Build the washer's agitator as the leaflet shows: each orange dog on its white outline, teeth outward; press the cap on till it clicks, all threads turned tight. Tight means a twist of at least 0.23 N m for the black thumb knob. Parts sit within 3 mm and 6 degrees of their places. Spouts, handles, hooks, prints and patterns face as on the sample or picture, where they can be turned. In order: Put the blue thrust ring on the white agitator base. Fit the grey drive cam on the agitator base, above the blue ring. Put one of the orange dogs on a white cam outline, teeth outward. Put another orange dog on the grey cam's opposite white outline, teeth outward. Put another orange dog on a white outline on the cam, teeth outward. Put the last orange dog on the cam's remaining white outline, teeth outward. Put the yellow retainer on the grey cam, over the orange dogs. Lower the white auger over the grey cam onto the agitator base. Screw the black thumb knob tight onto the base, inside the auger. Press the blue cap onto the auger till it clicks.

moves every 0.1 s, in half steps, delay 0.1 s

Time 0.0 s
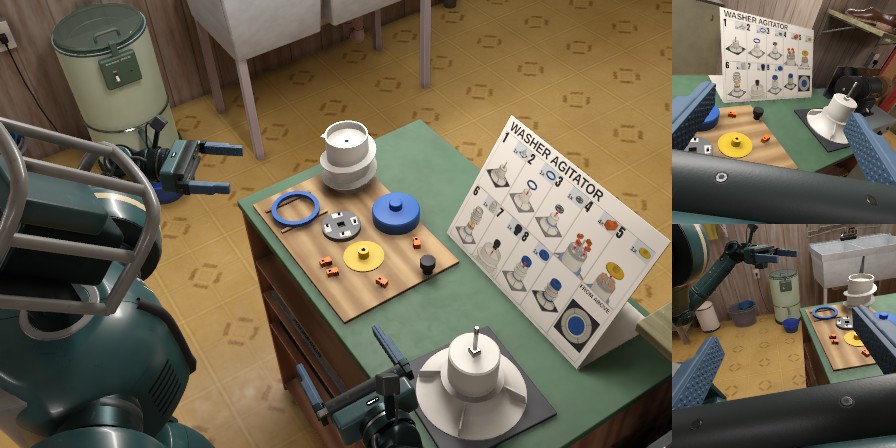C545 R485716402458507591590490542110e462760320 L437725515599507490490491401110e343760469

hold
B505501503
B518505511
B533509520
B543512527
B544512527
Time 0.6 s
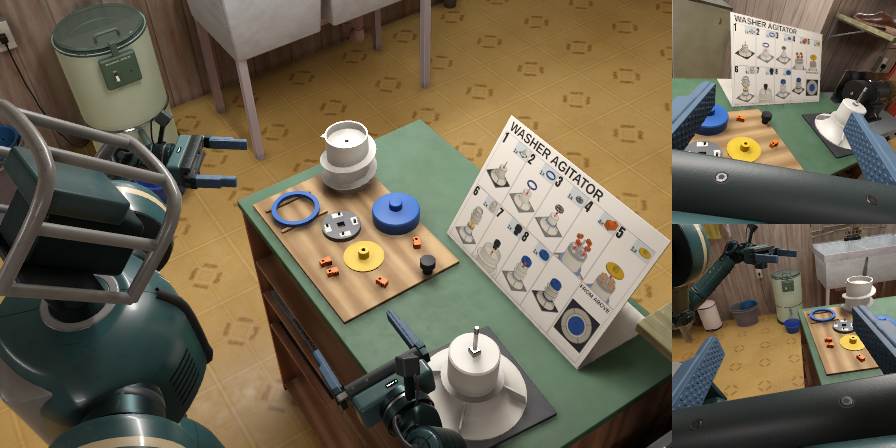C545 R496716413454507588588490547110e476760329 L442725522600507495495491401110e351760472

B536509522
B520505513
hold
hold
hold
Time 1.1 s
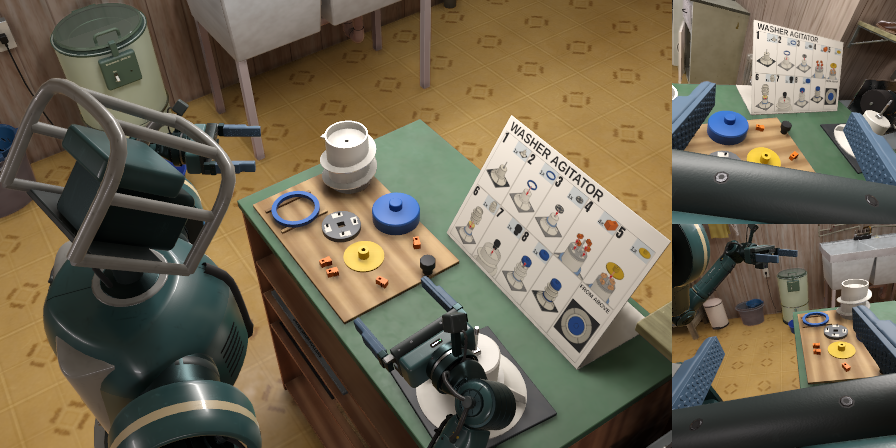C545 R504716422450507586586489551110e489760337 L445724529600506499500491400110e357760475

hold
hold
hold
hold
hold
R505500494500502500500 L502508504500498503500
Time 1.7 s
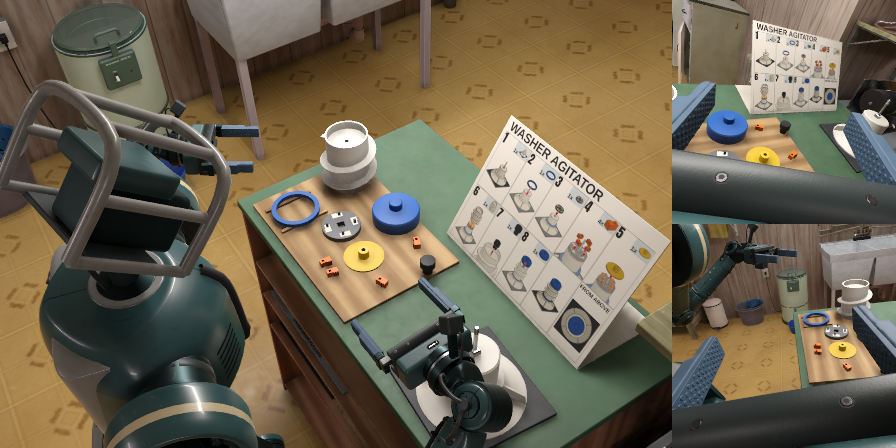C545 R504716422450507586586489550110e488760337 L445725529600507499500491400110e357760475

R512500484500506500500 L501520508499496507500
R523500467500512500500 L502538515499494513500
R534500453500518500500 L503554524498490517500
R540500439500524500500 L506572532499486523500
R544500432500526500500 L507588538499484528500
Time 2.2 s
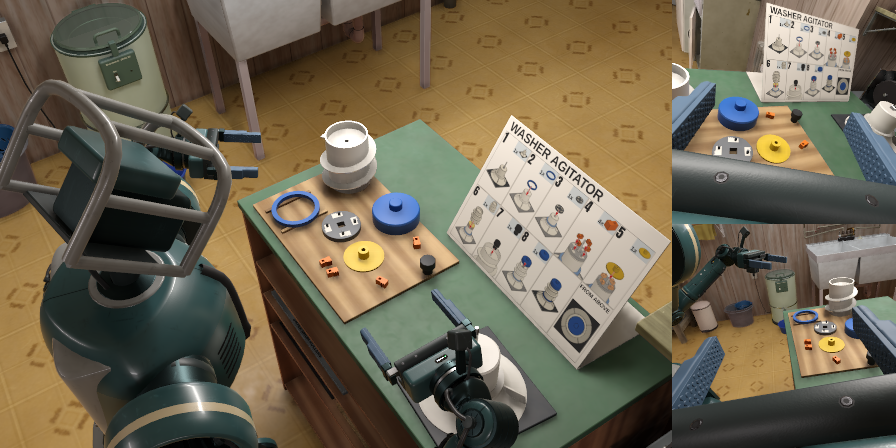C545 R510716413460507591591489541110e485760329 L446734533598517505507490401110e355759475

R545500428500526500500 L504594541499484531500
R545500428500528500500 L503594542499484531500
R542500425500528500500e465500461 L504594541499482531500
R539500422501526501500 L504594541498482533500
R538500424501526501500 L502592540496482531500
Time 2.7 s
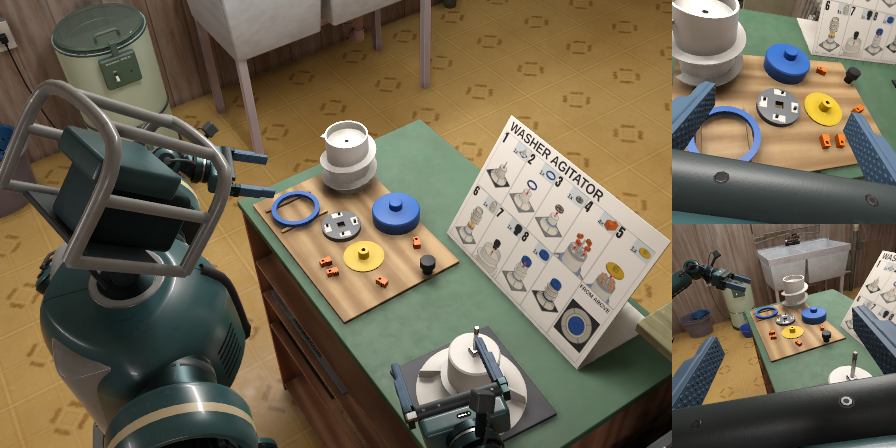C545 R522716393484507598598489516110e476759317 L448759544588544519524493403110e353756479

R535500424500526500500 L502590540498484530500
R531500429500524500500 L501578535499486526500
R525500439500520500500 L500564527500488521500
R517500456500514500500 L500544518500490516500
R510502474500510500500 L501526511499494510500
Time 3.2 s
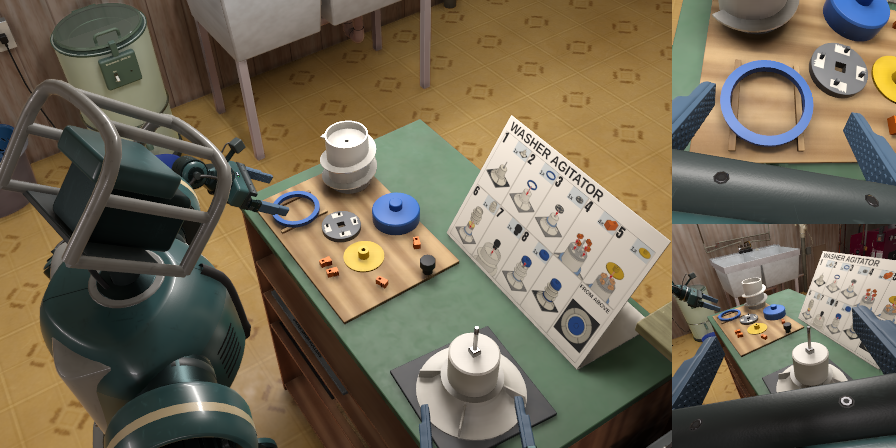C545 R530716375506507600599489495110e469759310 L448780553572563529538499407110e356757485

R505502488 L500512506
hold
hold
hold
L501508501
L506518502
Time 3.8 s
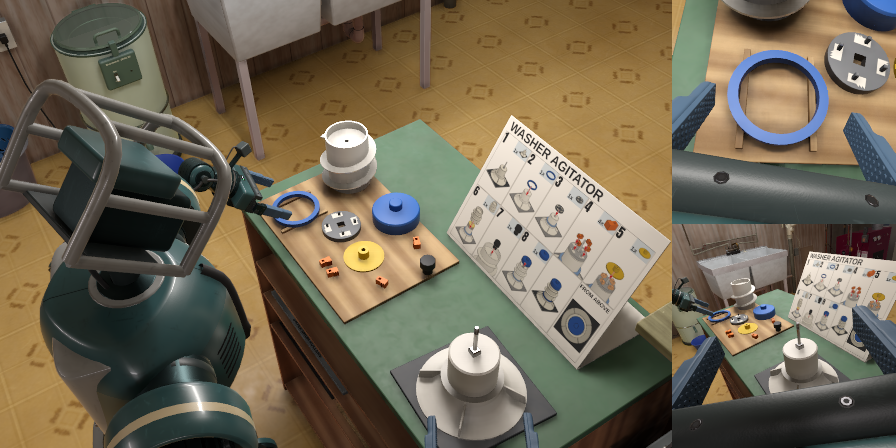C545 R531716373509507599599489492110e468759310 L449783554569566530539500408110e357757486

L510534504
L513546506
L515542508
L515530508
L517516507
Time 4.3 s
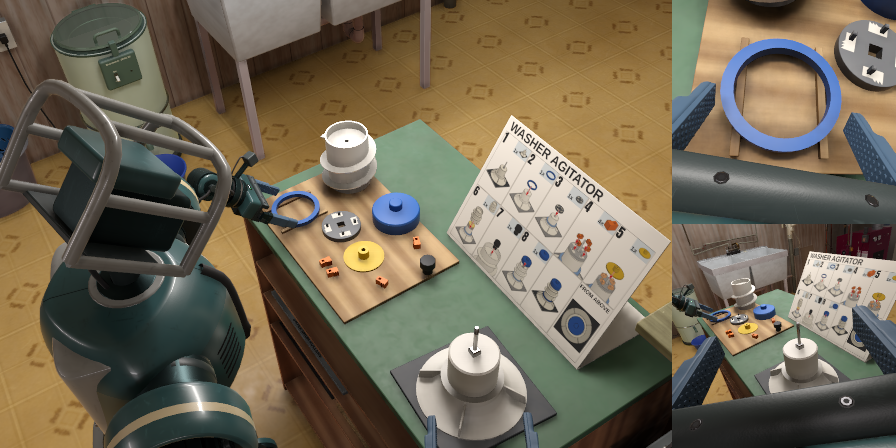C545 R531716373509507599599489492110e468759310 L452792556570566530539500408110e360760486

L520506510
L519502509
L516502506
L510500504
hold
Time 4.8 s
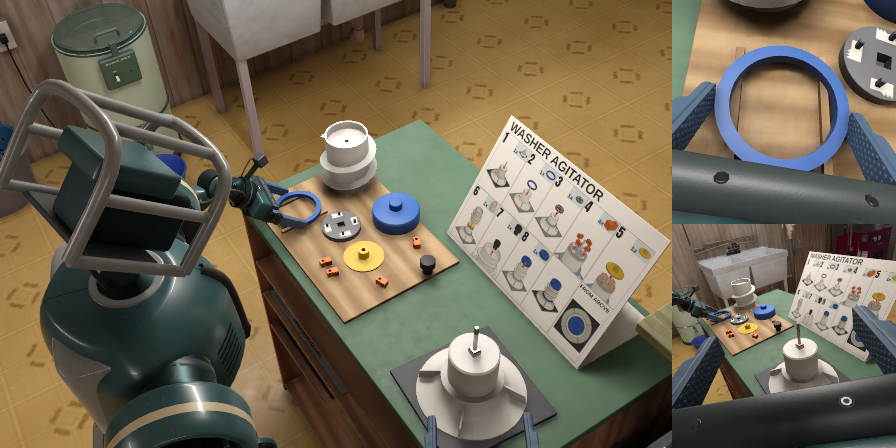C545 R531716373509507599599489492110e468759310 L456794558569566530539500408110e364762489

hold
hold
L500500500500500500491
hold
hold
hold
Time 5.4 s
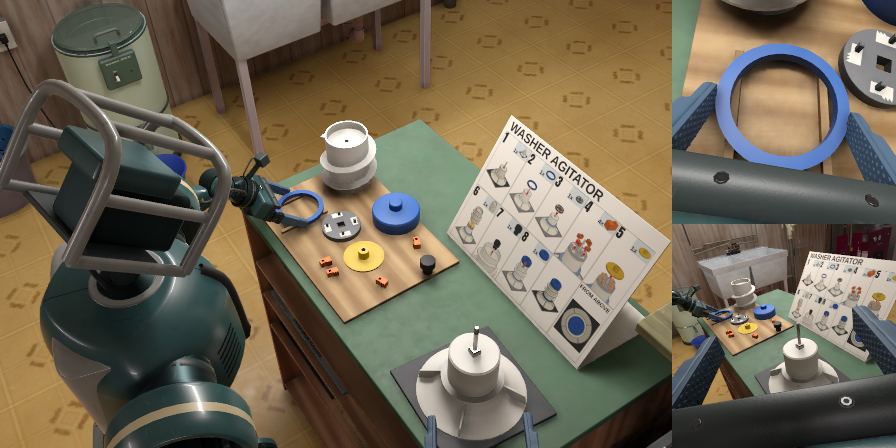C545 R531716373509507599599489492110e468759310 L457794558569566530539500408108e364762489

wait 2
L500494500
L500484500
L503468497
L505452491500502500500
L521446470500508500500
L542454441500516500500
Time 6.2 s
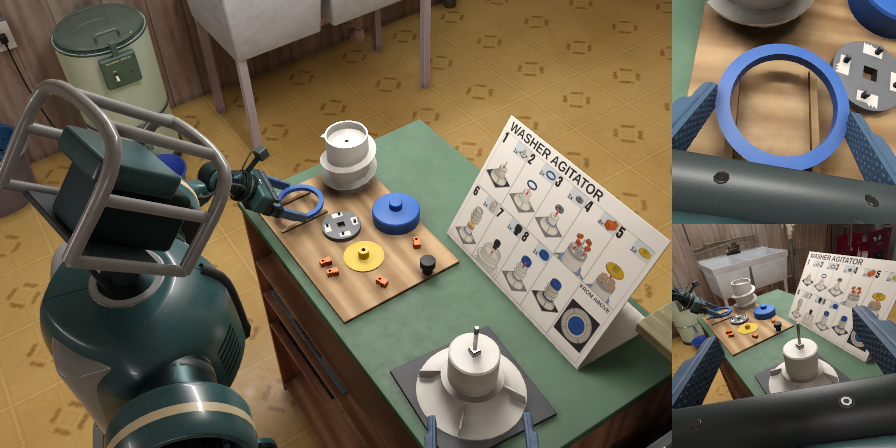C545 R531716373509507599599489492110e468759310 L458786556570566529538500408108e363760492

L557460420500522500500
L561462413500524500500
L561464413500524500500
L561464413499524499500
L560462411499526499500
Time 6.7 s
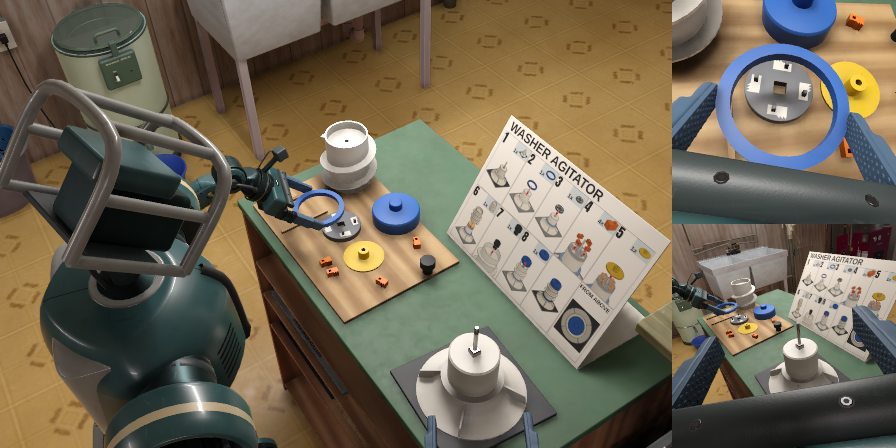C545 R531716373509507599599489492110e468759310 L473775535574566515519500402108e368761497

L560462411499526499500
L558464413500524500500
L558464413500524500500
L560462411500524500500
L560462414499524499500
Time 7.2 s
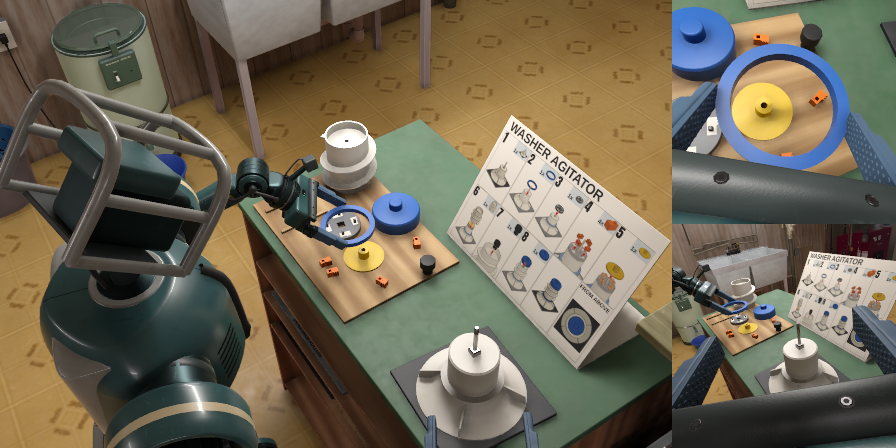C545 R531716373509507599599489492110e468759310 L489765511575566498497500400108e382762508

L560462414499524499500
L558464413499524499500
L558462413500524500500
L558462413500524500500e612506503
L558462413499524499500e613506490
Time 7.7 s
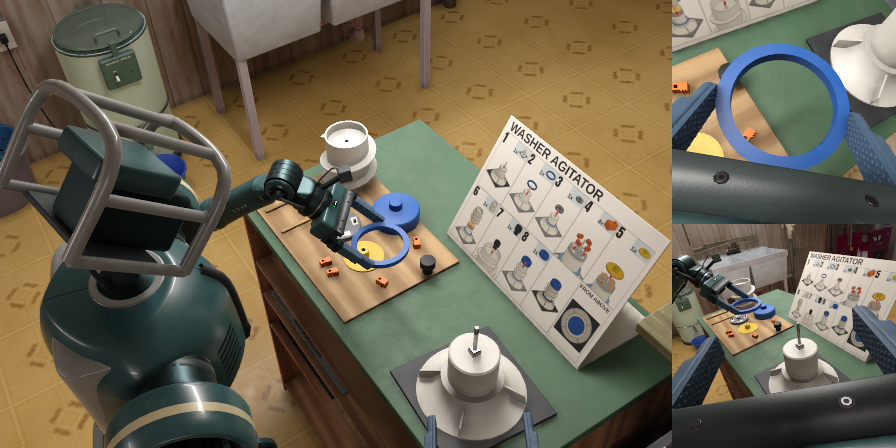C545 R531716373509507599599489492110e468759310 L505755488573566482475500403108e408763514

L558462410499524499500e611500483
L557462411500524500500e608490478
L558462413500524500500e606486471
L557462414499524499500e600482465
L557464414499524499500e595478461
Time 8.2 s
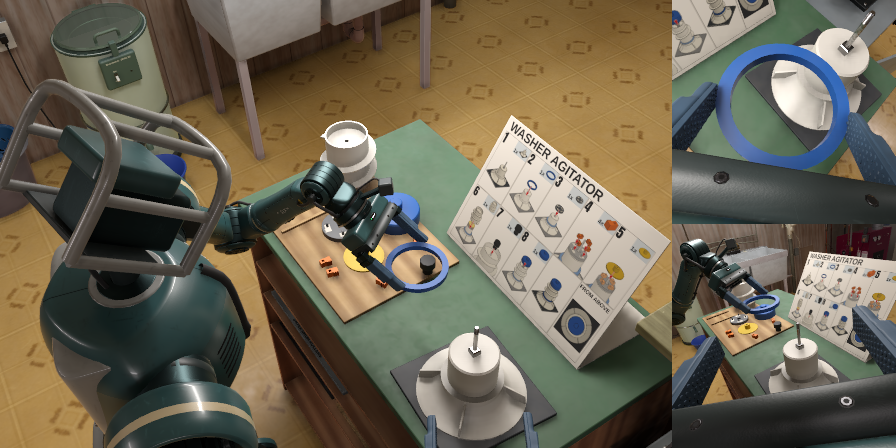C545 R531716373509507599599489492110e468759310 L521745464567566466454500411108e438760507

L555464413500524500500e591472457
L555464413500524500500e585468452
L554480417499522499500
L551508425499520499500
L537542442499516499500
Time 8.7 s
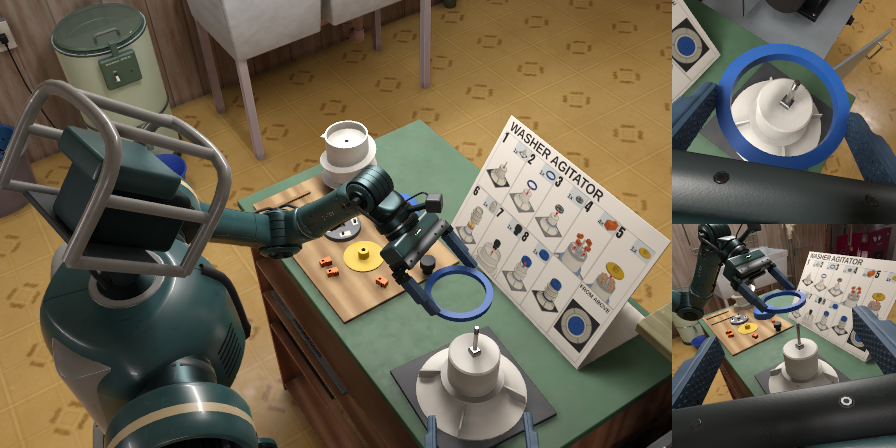C545 R531716373509507599599489492110e468759309 L536738441558566452436500423108e458753495

L521570470
L508584491500502500500
L501580499e463536494
L499564501
L499544501
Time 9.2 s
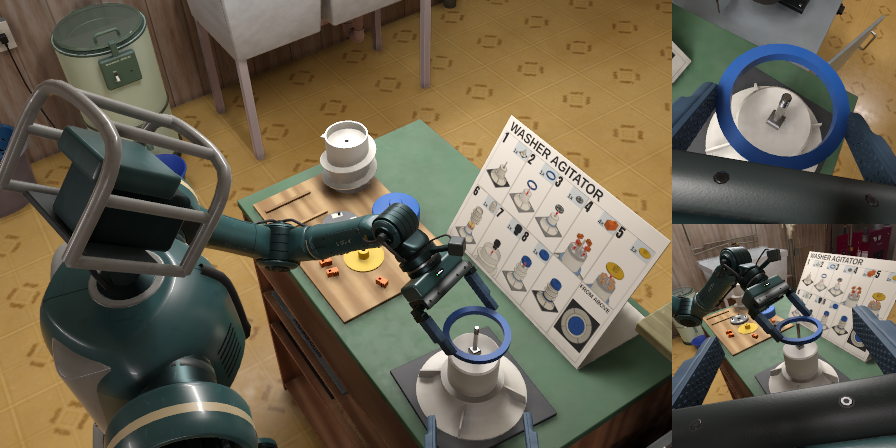C545 R531716373509507599599489492110e468759310 L540757435555566449432500427108e452760492

L499524501
hold
hold
hold
L501506501
L501514501
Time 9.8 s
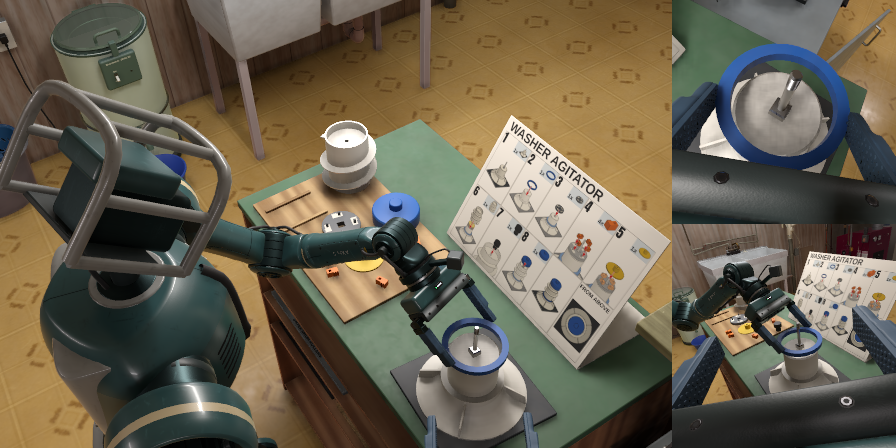C545 R531716373509507599599489492110e468759309 L540761435555566449432500427108e450761492

L501518501
L500520503
L499520501
L500522500
L500530500
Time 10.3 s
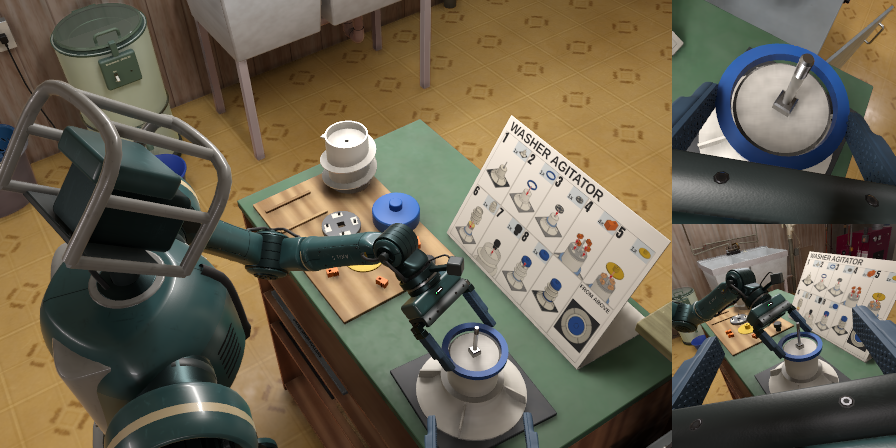C545 R531716373509507599599489492110e468759309 L540766435555566449432500427108e448763492

L500540500
L500546500
L500548500
L500544500
L500536500
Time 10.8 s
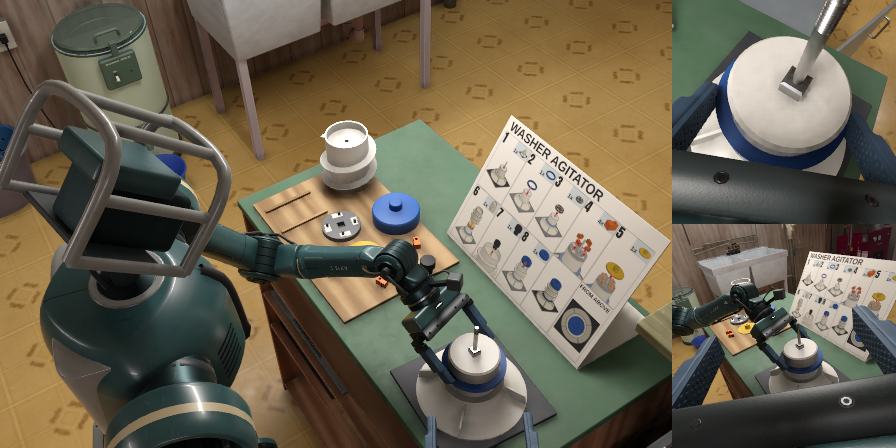C545 R531716373509507599599489492110e468759309 L540778435555566449432500427108e444766491

L500526500
L500518500
L500510500
hold
hold
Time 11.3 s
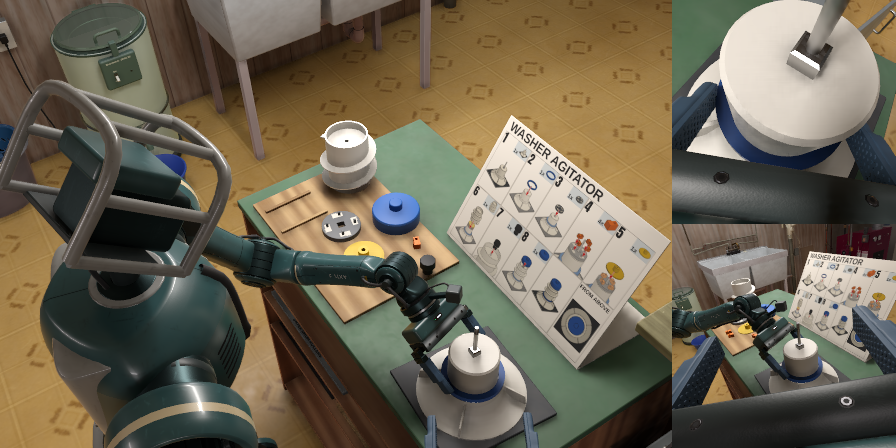C545 R531716373509507599599489492110e468759309 L540783435555566449432500427108e443766491

hold
L500498500500500500510
Le498504493
hold
hold
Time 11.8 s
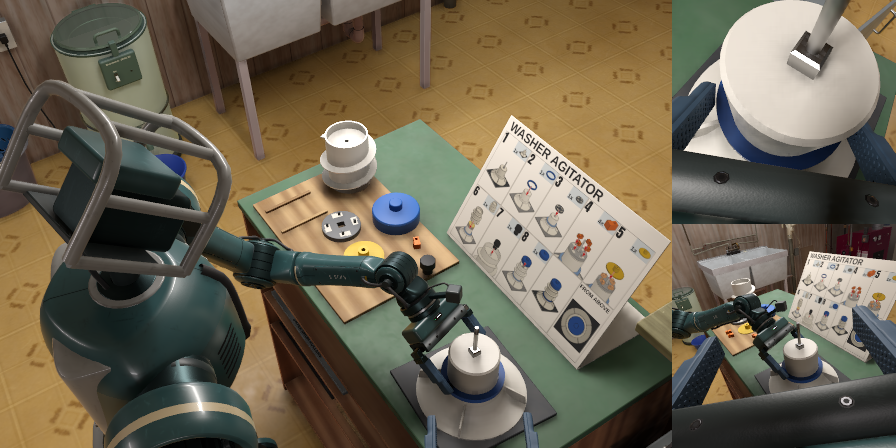C545 R531716373509507599599489492110e468759309 L540783435555566449432500427110e442767490

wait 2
L495498506
L484496515
L472492531
L462490546500496500500
L456494568500488500500
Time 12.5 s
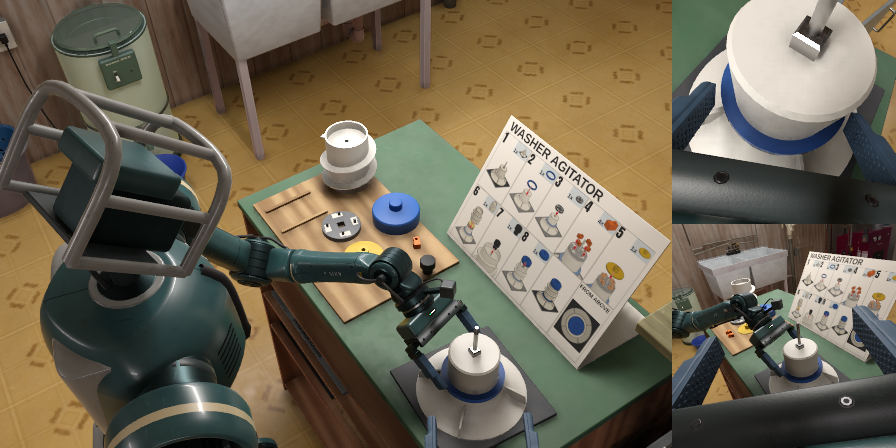C545 R531716373509507599599489492110e468759309 L536781440555566449432500427110e437767495

L451500585500482503500
L451502592500480503500
L451502592500478503500
L449504594500478503500e423492536
L451504595501478501500
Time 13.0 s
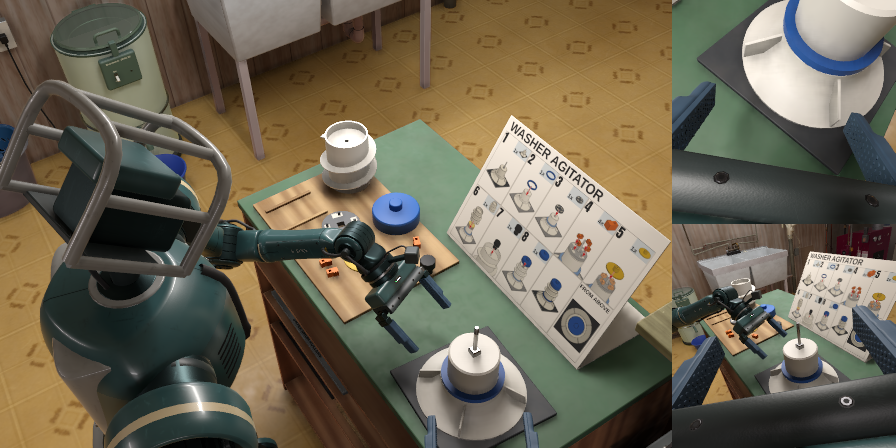C545 R531716373509507599599489492110e468759310 L522781463562567460446499416110e417766508

L451504595501478501500
L451502595502478504500
L449502594502478504500
L449502594500480503500
L449504594501480501500
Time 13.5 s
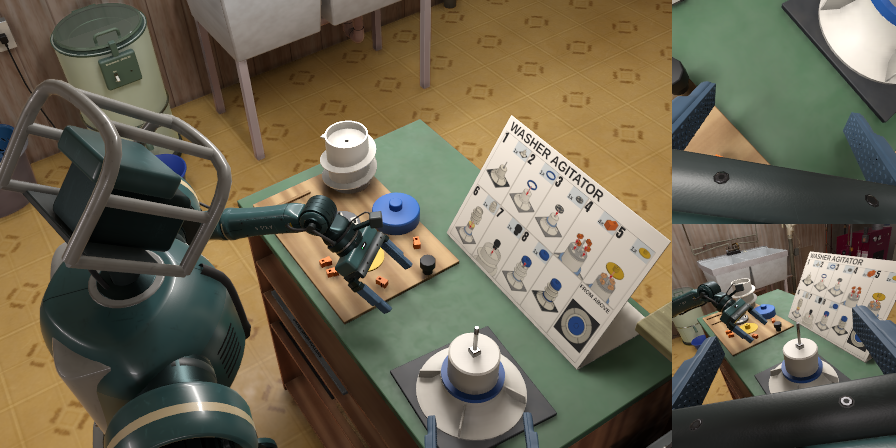C545 R531716373509507599599489492110e468759310 L508782489567569474464499407110e397759517

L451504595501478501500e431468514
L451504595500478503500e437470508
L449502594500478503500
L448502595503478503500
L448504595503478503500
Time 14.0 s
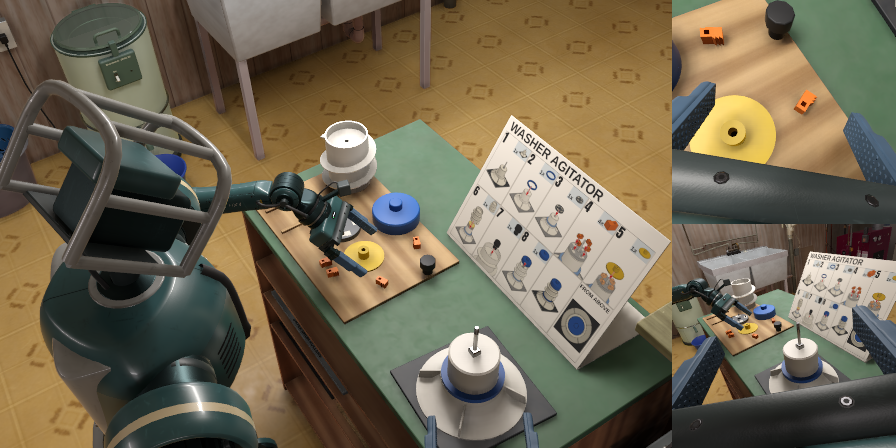C545 R531716373509507599599490492110e468759310 L495782514570570488484499401110e379750520

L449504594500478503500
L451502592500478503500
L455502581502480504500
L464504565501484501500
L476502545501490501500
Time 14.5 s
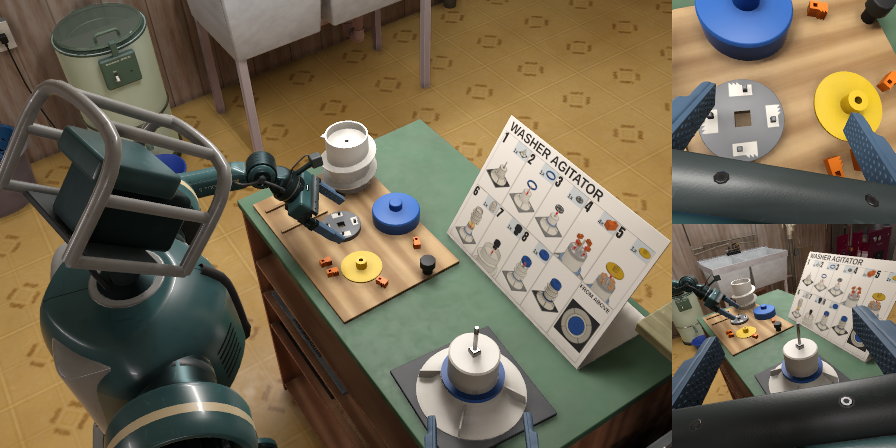C545 R531716373509507599599489492110e468759310 L482782538570572502503500400110e370746517

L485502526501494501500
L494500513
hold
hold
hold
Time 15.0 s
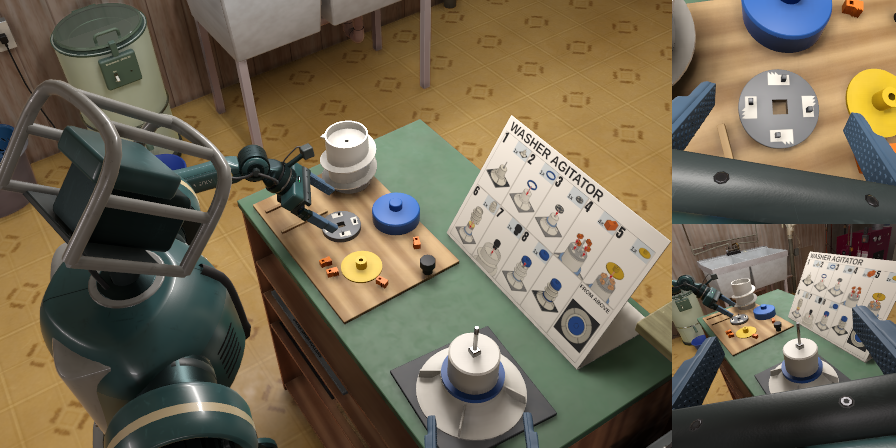C545 R531716373509507599599489492110e468759310 L479783543569572505506500400110e369745517

L504510498500500500493
L510522498
L514536499
L518542500
L516538500
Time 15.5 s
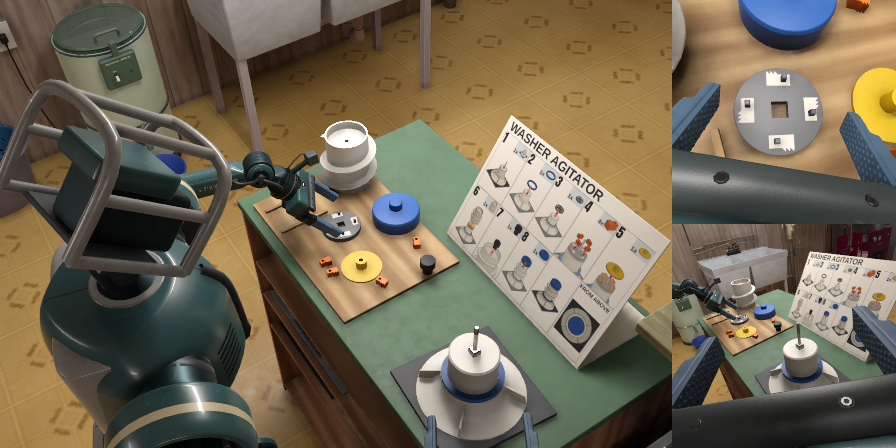C545 R531716373509507599599489492110e468759310 L482790543569572505506500400103e372748517

L513530501
L508524499
L507518501
L504510501
hold
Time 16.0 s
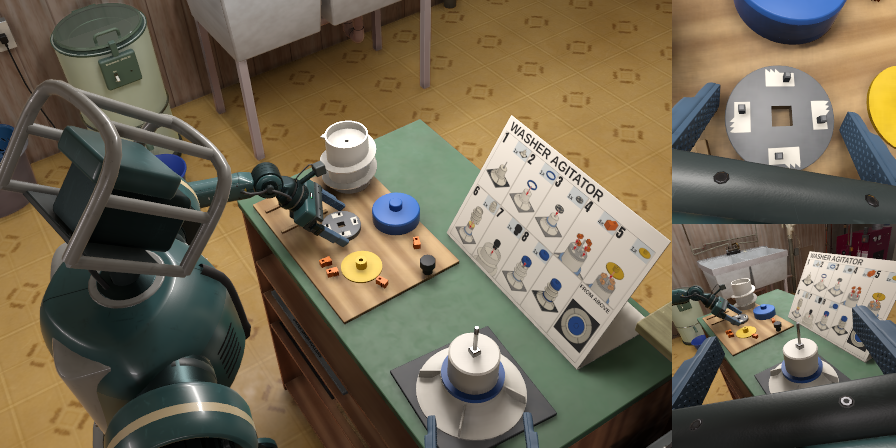C545 R531716373509507599599489492110e468759309 L484795543569572505506500400103e375750517

hold
hold
L499500499500500500481
hold
L500500500
hold
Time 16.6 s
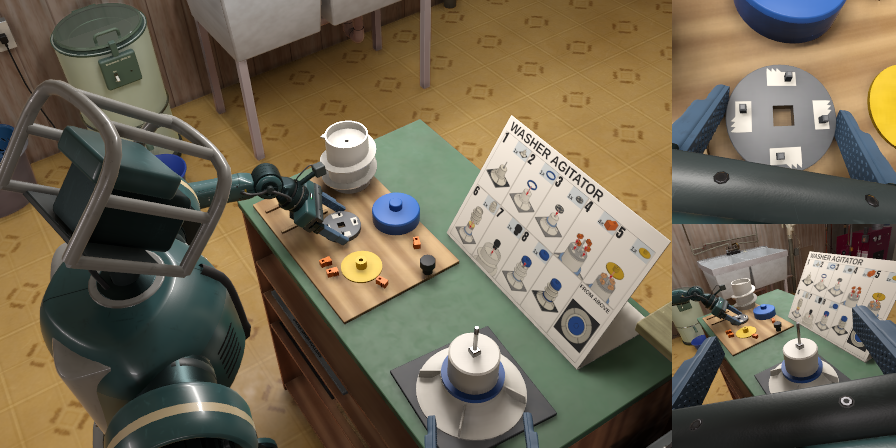C545 R531716373509507599599489492110e468759310 L484795543569572505506500400088e374750517

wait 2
L500496500
L500486500
L501468499
L504452493500502500500
L517444472500510500500
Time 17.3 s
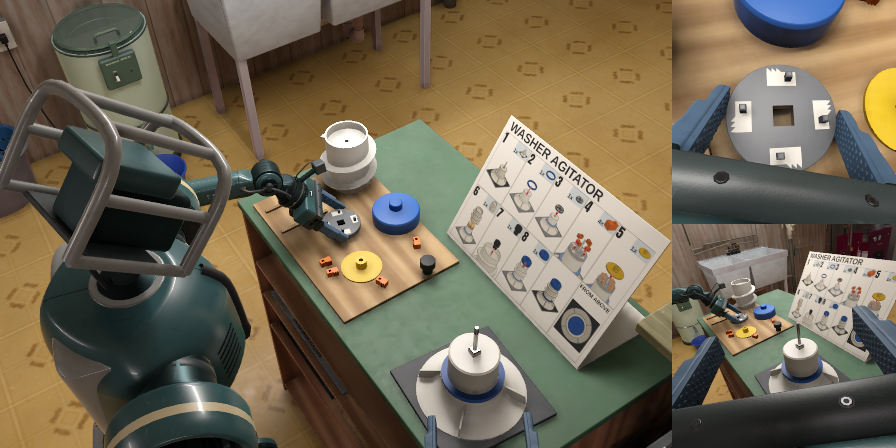C545 R531716373509507599599489492110e468759310 L484791543569572505506500400088e374748518

L533448441500522500500
L546454418500530500500
L548458409499532499500
L548456409499534499500
L548456409500534500500
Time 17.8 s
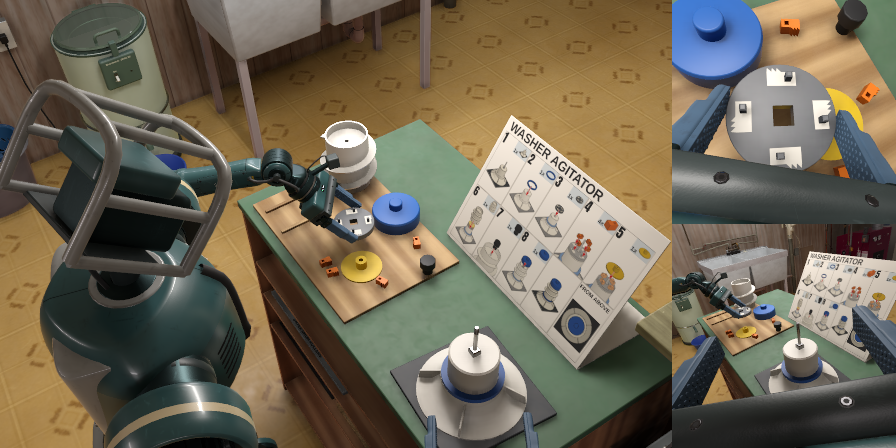C545 R531716373509507599599489492110e468759310 L494778524568572489484500401088e383745525

L547456411500532500500
L547456411499532499500
L545458409499534499500
L545458409500534500500
L547456411500532500500e596524488
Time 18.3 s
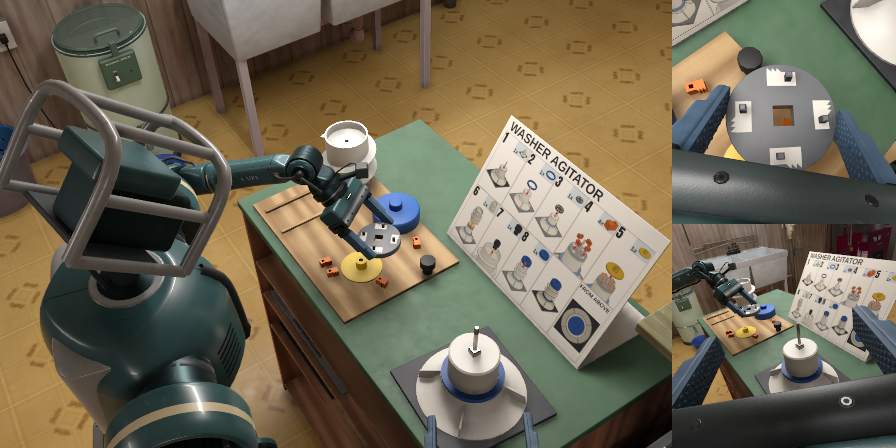C545 R531716373509507599599489492110e468759310 L507767500562572469455500411088e403746529

L547456411500532500500
L547456411499534499500
L546456412499534499500
L544456411500532500500
L546456412500532500500
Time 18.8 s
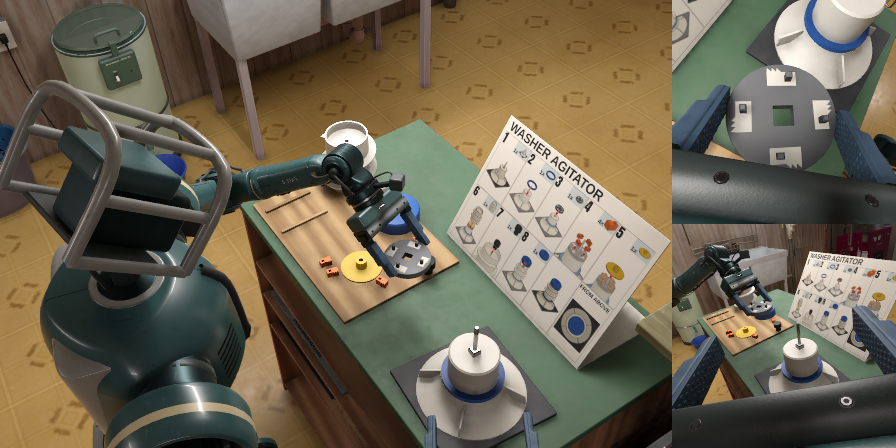C545 R531716373509507599599489492110e468759309 L519755476549572451429500429088e431749522

L546456412500532500500
L544456414499532499500
L543456412499532499500e591476445
L543456412500532500500e590470438
L543460412501532499500
